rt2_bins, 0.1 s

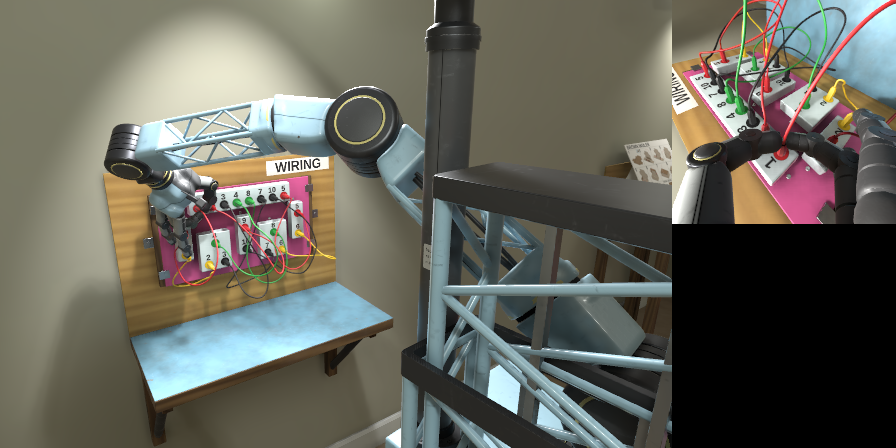R -109 900 1051, 63 44 -64, -72 1 -69, 1, tips 0 -14 156, 30 98 175, 0 10 159, -30 95 175. Base. Camera -499 -143 1342, 58 76 -29, 79 -61 -1

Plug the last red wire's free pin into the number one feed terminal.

0 129 127 128 128 128 128 255 128 128 128 128 128 128 128 128 128 128 128 128 128 128 128
